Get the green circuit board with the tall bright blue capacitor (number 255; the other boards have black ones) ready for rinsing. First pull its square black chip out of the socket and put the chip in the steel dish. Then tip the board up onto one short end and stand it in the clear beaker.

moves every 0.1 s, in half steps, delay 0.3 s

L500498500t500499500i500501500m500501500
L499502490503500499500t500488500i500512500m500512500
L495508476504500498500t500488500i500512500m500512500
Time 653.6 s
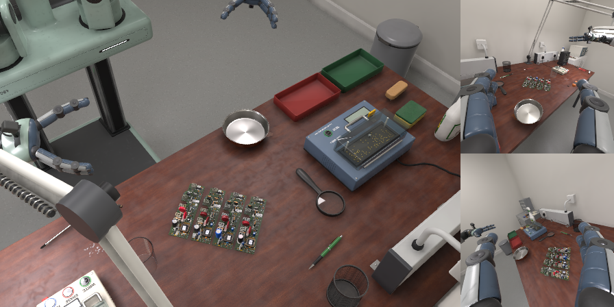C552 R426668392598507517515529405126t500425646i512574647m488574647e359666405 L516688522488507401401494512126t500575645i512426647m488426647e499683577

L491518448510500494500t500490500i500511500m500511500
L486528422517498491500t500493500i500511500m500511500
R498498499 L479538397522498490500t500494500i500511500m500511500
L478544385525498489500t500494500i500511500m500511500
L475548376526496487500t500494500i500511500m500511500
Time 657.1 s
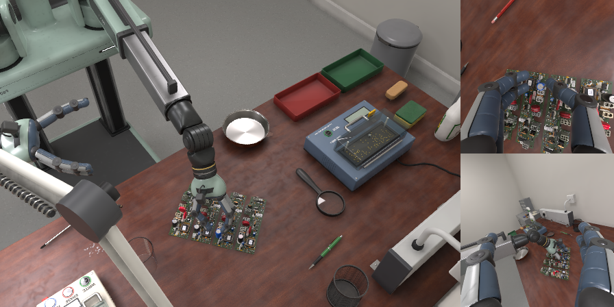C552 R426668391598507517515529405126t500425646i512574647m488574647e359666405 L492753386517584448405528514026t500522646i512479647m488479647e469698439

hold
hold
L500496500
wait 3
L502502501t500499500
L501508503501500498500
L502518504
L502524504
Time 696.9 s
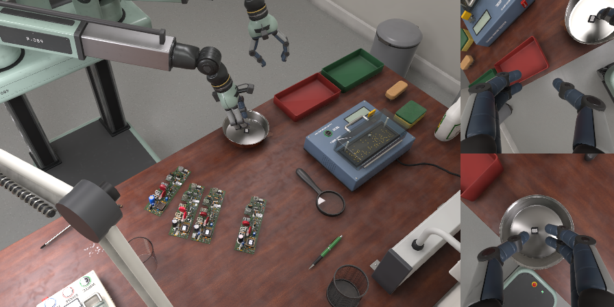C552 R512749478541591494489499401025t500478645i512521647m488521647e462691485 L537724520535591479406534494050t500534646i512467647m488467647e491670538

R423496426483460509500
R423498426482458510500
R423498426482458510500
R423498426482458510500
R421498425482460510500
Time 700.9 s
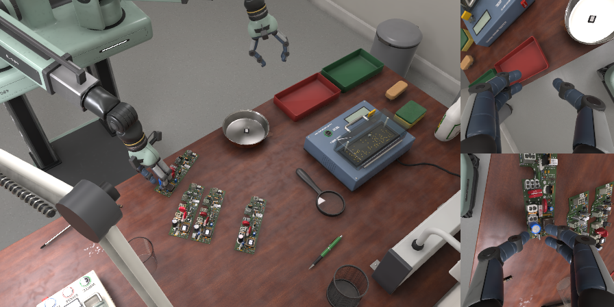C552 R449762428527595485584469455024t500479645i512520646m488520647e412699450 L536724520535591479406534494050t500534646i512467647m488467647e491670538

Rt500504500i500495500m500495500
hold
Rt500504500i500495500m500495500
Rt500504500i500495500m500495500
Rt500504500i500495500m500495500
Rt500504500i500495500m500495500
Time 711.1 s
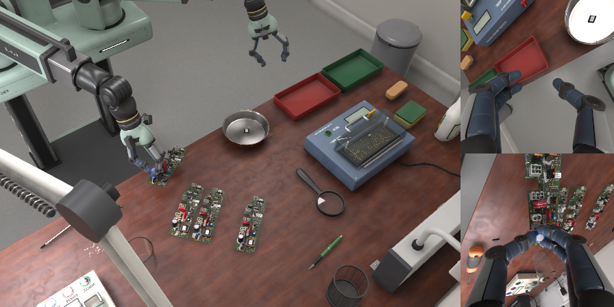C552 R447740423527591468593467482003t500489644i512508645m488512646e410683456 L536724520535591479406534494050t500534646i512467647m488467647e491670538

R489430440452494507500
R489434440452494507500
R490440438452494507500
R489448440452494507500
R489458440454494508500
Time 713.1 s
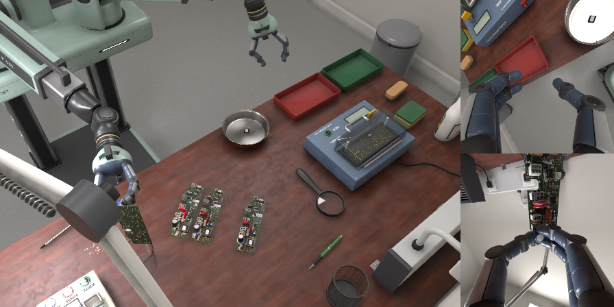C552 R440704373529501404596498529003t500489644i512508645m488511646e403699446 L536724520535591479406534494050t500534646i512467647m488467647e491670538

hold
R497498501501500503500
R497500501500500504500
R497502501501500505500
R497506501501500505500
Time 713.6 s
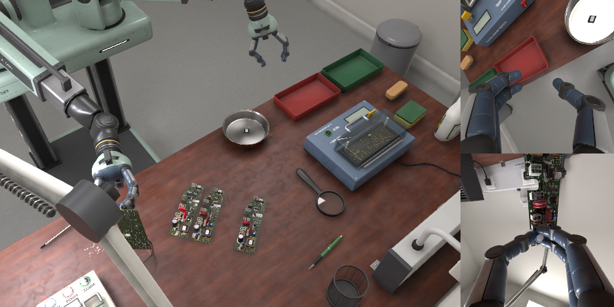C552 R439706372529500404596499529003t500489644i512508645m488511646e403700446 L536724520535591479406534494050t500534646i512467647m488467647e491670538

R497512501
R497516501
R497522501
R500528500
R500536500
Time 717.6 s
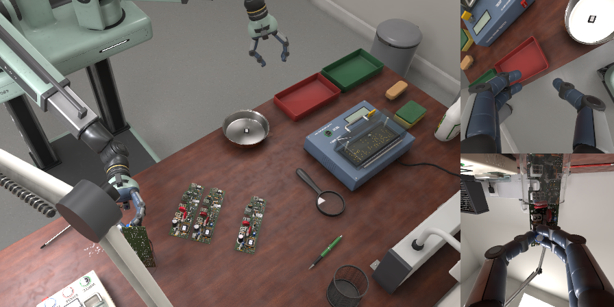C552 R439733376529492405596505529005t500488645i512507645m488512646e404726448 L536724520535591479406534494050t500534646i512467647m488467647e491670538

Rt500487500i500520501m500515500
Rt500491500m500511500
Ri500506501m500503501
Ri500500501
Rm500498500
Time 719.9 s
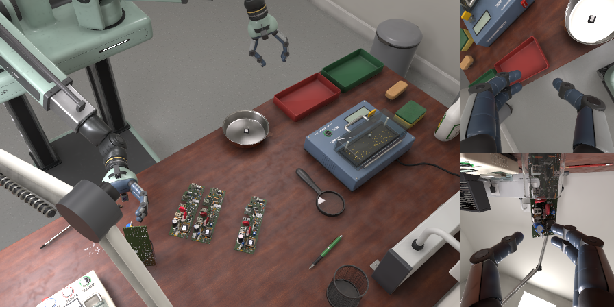C552 R437731384529492405596505529044t500469645i512530647m488530646e400724456 L536724520535591479406534494050t500534646i512467647m488467647e491670538

R485440549
R488452537
R493470524
hold
hold
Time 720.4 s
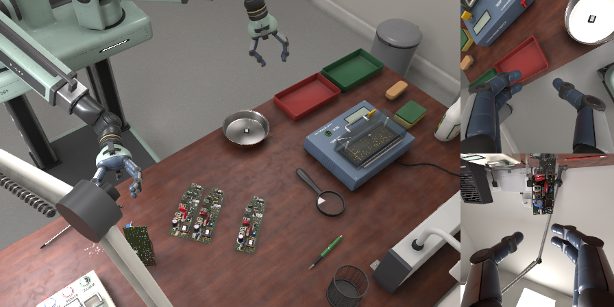C552 R433722395529493405596505529044t500469645i512530647m488530646e396715465 L536724520535591479406534494050t500534646i512467647m488467647e491670538

hold
hold
hold
R498498499
hold
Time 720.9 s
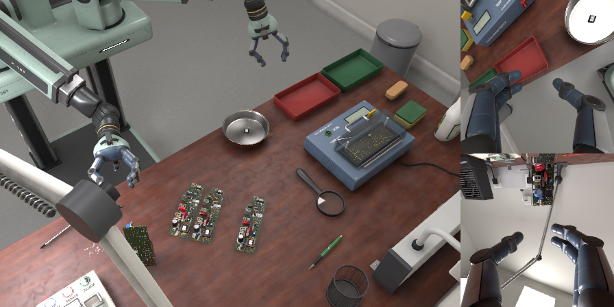C552 R433718398529492405596505529044t500469645i512530647m488530646e395712467 L536724520535591479406534494050t500534646i512467647m488467647e491670538

hold
hold
hold
hold
hold
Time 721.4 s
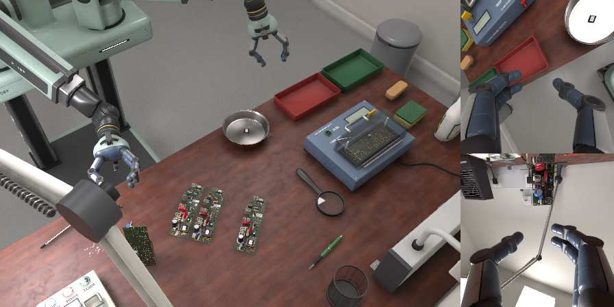C552 R432718398529492405596505529044t500469645i512530647m488530646e395712467 L536724520535591479406534494050t500534646i512467647m488467647e491670538

done
